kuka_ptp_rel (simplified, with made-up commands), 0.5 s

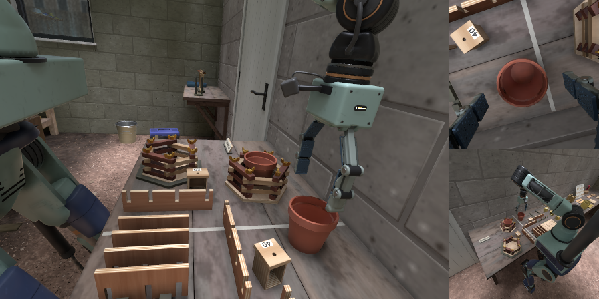R joints -29 67 -58 92 64 61 132, 564 -77 134, -1 0 -100, 3 100 0, 113. Torso joints 365. Base. Camera 330 -398 334, 16 91 -38, 99 -14 8

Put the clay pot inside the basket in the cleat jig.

PTP_REL {A1 1.14, A2 0.83, A3 0.48, A4 -1.19, A5 0.22, A6 -0.09, A7 -0.14}
